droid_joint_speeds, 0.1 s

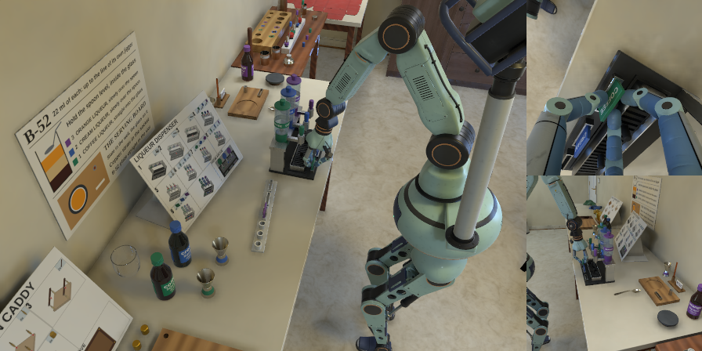R joints 13 22 128 17 14 -30, 393 -86 42, 16 1 -99, 99 0 16, 18, tips 0 -17 147, 16 8 146, -14 8 147. Torso joints 288. Base. Camera 242 1126 1094, 20 -71 -68, -96 -27 0

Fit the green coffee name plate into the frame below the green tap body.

[-0.01, -0.02, -0.02, -0.30, 0.10, 0.30, 0.87, 0.000, 0.000, 0.000, 0.000, 0.000, 0.000, 0.000, 0.000, 0.000, 0.000, 0.000, 0.000, 0.00]
